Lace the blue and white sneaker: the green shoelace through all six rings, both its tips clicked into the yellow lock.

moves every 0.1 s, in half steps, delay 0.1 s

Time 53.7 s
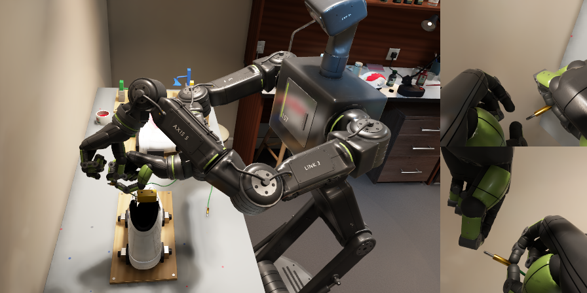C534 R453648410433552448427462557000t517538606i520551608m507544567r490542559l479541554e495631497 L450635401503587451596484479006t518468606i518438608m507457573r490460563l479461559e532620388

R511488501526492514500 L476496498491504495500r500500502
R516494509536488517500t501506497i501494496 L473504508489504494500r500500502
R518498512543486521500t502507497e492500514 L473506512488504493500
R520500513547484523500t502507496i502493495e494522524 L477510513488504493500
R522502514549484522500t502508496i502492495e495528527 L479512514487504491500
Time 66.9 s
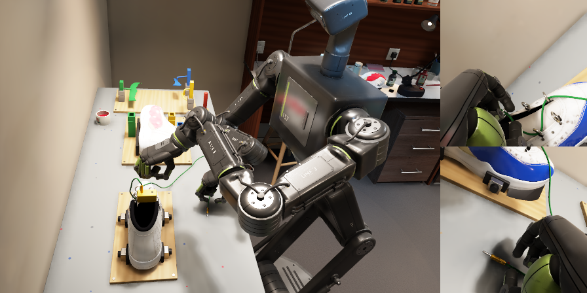C534 R516704464498599487400498502008t518531607i518563608m507543574r490540566l479539559e522679541 L471666442491598483599511513005t518468606i518438608m507457574r490460566l479461559e536632386

Re580536500
Re578530495
R502500501
Re517506498
hold
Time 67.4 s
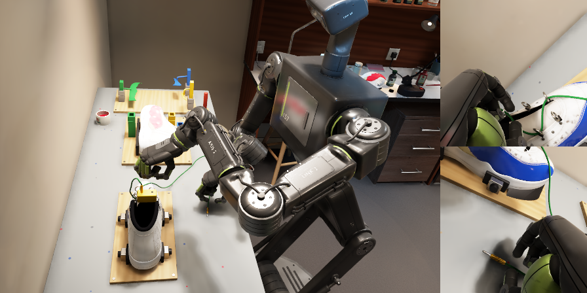C534 R516704464498599487400498502008t518531607i518563608m507543574r490540566l479539559e541687541 L471666442491598483599511513005t518468606i518438608m507457574r490460566l479461559e536632386

hold
hold
R497504496499502502500
R492512493
R491518491500502500500
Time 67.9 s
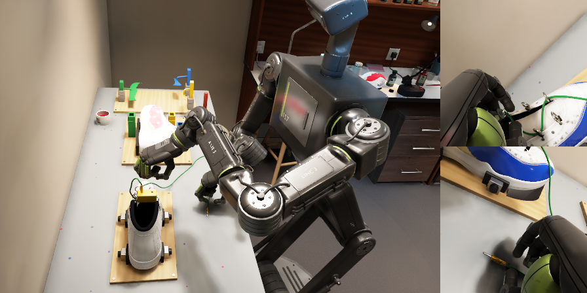C534 R515705464497599487400497503008t518531607i518563608m507543574r490540566l479539559e542687541 L471666442491598483599511513005t518468606i518438608m507457574r490460566l479461559e536632386

R491520491500502500500
R496520495
R500516500
R502508501
R502502501
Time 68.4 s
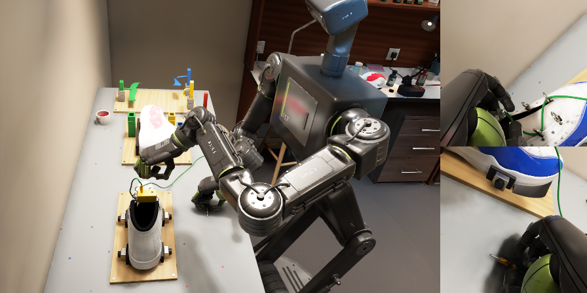C534 R513710462497599487400497504008t518531607i518563608m507543574r490540566l479539559e542687541 L471666442491598483599511513005t518468606i518438608m507457574r490460566l479461559e536632386

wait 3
R502500501
hold
R503500499
R501500498
R501502498
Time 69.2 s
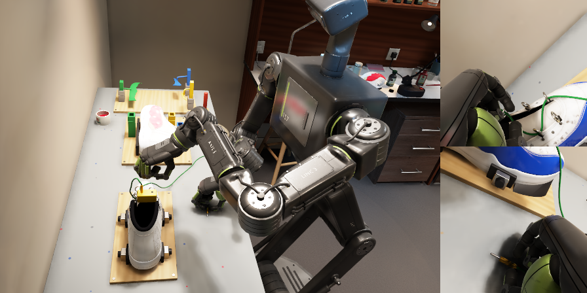C534 R513711462497599487400497504008t518531607i518563608m507543574r490540566l479539559e543687541 L471666442491598483599511513005t518468606i518438608m507457574r490460566l479461559e536632386

hold
Rt500504500i500495500
hold
Ri500495500
R501500503t500502500i500495500
Rt500502500i500495500
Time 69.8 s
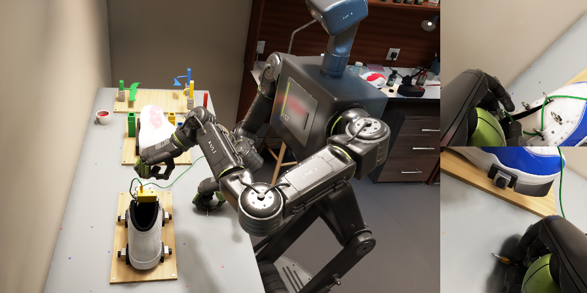C534 R513711462497599487400498504002t517534606i518558608m507543574r490540566l479539559e543688541 L471666442491598483599511513005t518468606i518438608m507457574r490460566l479461559e536632386

Rt500497501i501495500
Rt500498501i500499500
Rt500501499i500498498m500500499r500500499
R503500499t500503499i500497498m500500497r500500497l501500497
Rt501504499
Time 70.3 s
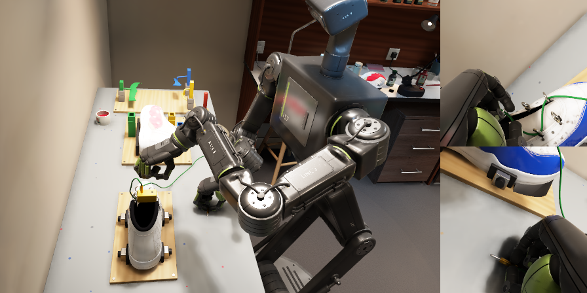C534 R513711462497599487400497504000t518535606i519554608m507543574r490540566l479539559e543687541 L471666442491598483599511513005t518468606i518438608m507457574r490460566l479461559e536632386

Rt500503499m500500497r500500497
R502500501i501497499m500500497r500500497l500500498
Rt500503499m500500497l500500498
Rm500500497r500500497l500500498
Rm500500497r500500497l500501498
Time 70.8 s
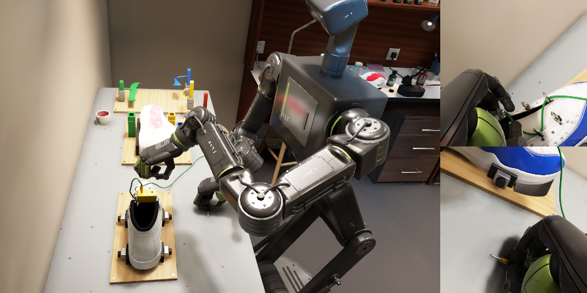C534 R513711462497599487400497504000t518536605i519553607m507544569r490540561l479539555e543688541 L471666442491598483599511513005t518468606i518438608m507457574r490460566l479461559e536632386

hold
Rm500501498r500501498l500501499
hold
hold
R503496499m500500499r499501499l500501499
R503492499
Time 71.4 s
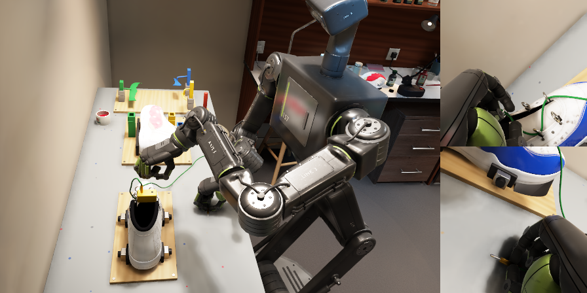C534 R513711462497599487400497504000t518536605i520553607m507545565r490541558l478540553e543688541 L471666442491598483599511513005t518468606i518438608m507457574r490460566l479461559e536632386

R500484500
R500474500i500496498r500501500
R502464501499500502500
R499454502
R493448501498500504500 L503496499
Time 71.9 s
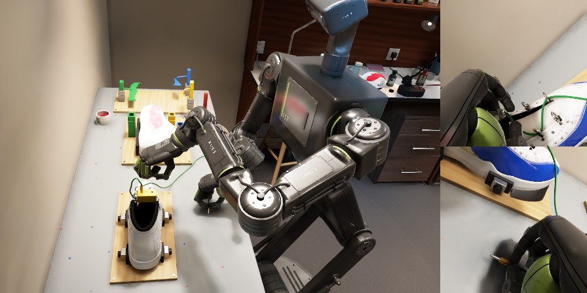C534 R513706462496599486400497504000t517536606i519553608m507544565r490542557l478541552e542688539 L471666442491598483599511513005t518468606i518438608m507457574r490460566l479461559e536632386

R485442499496498507500e473492483 L503494499
R473434499496498511500e465488485 L502490496
R462428500494498515500e459484487 L503490495
R453424499492496519500 L504490493498500499500
R443424501490496522500 L505492491498498499500
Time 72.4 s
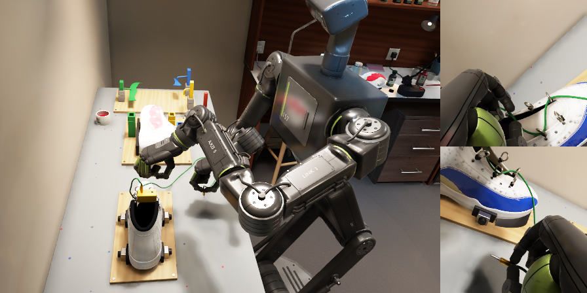C534 R506690461489598483401489503000t517536606i519553608m507544565r490542558l478541552e534685535 L471664441491598483599511513005t518468606i518438608m507457574r490460566l479461559e536632386

R430432498487496527500 L505496491
R421448498486494529500 L506500489498498499500
R417472498485494531500e467478553 L504506489
R414496499485494533500 L504510489
R419522499485494531500 L504514489498498499500
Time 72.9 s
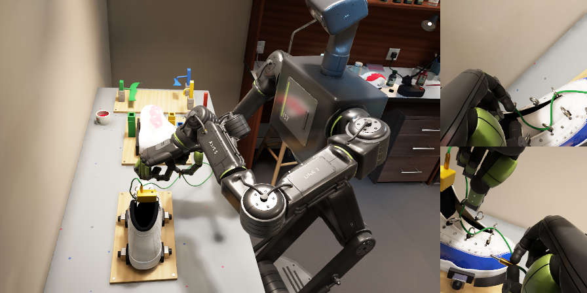C534 R486675460467590471406465501000t517536606i519553608m507544565r490542558l478541552e524679540 L472664438492598481598510514005t518468606i518438608m507457574r490460566l479461559e537631384

R433538498487494527500 L505514491
R453542499491496520500 L504514493
R470536500493498512500 L503510495
R485522499496498507500
R496510500498500504500 L504500497
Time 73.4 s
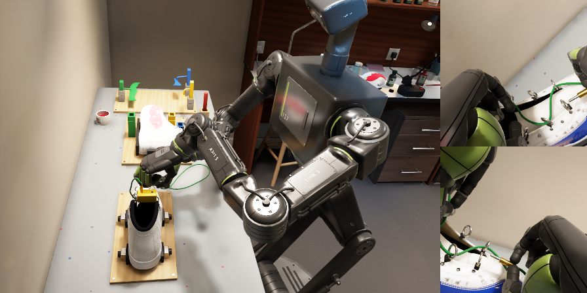C534 R468683460450578461416446501000t517536606i519553608m507544565r490542558l478541552e525678552 L472668436493598481598510515005t518468606i518438608m507457574r490460566l479461559e539633383

L503500499
R503500499
hold
hold
R502502496497500501500 L501504507
R505506491496500500500e498500499 L498512517e491500513
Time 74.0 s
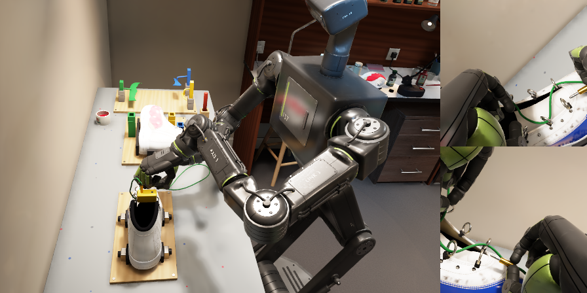C534 R467684460449576460416445502000t517536606i519553608m507544565r490542558l478541552e526678553 L472669435493598481598510515005t518468606i518438608m507457574r490460566l479461559e539634383

R505506487493498501500 L496520525
R504504484491498500500 L494522531
R505502482491498500500 L496526532500502500500
R503496481491496500500 L495526529
R504494480493496501500 L497524521
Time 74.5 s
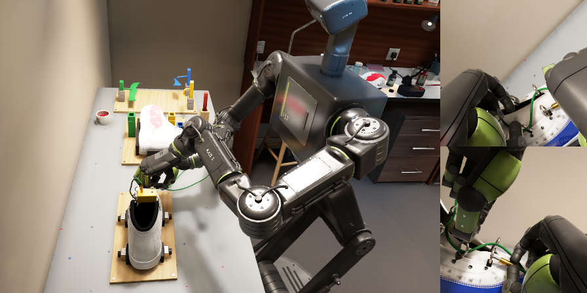C534 R468686456450574455416446504000t517536606i519553608m507544565r490542558l478541552e527679551 L471675442493598481598510515005t518468606i518438608m507457574r490460566l479461559e536636388

R505494482493498501500 L498522512
R504494489496498500500 L499516506
L501510503
L503504499500500500500
hold
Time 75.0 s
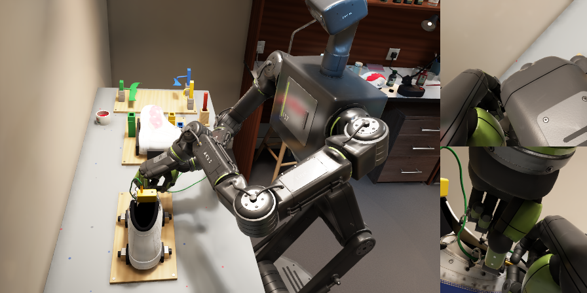C534 R468685452451571450416446505000t517536606i519553608m507544565r490542558l478541552e527679549 L470680446493598481598510514005t518468606i518438608m507457574r490460566l479461559e535639391

hold
R501498498
hold
R503498499
hold
Lt500495500i501505500
L500500500
L500502500i501505500
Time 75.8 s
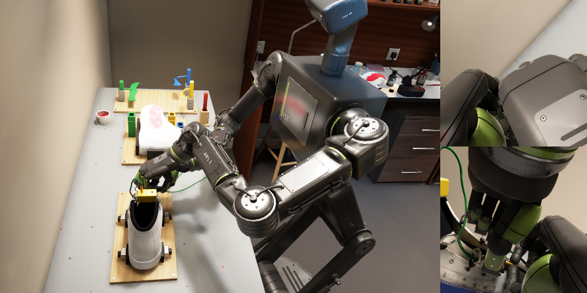C534 R468685452451571450416446505000t517536606i519553608m507544565r490542558l478541552e527679549 L470681445493598480598510514002t518466606i518440608m507457574r490460566l479461559e535639391

Li500505500
L501500498i500505500
Lt500499500i500505499
Lt500500499
Lt501493496i502508495m500500498r500499498l500499498
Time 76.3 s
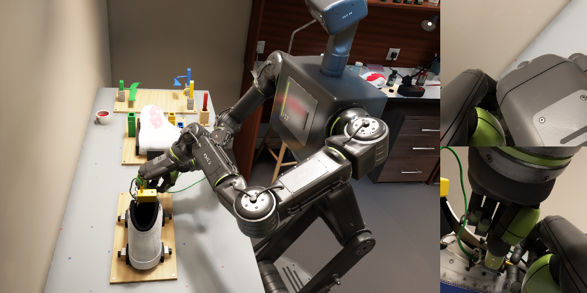C534 R468685452451571450416446505000t517536606i519553608m507544565r490542558l478541552e527679549 L469681445493598481598510514000t518462606i519448608m507457574r490460566l479461559e536639391

Lt502487493i503512492m500500497r500500497l500500497
Lt502484491i503515490m500500497l501500497
L504498502m500500497r500500497l501499497
Lt502484490i503515489m500500497r500500497l501499498
Rt501502500m500500501 Lm500500497l500500498
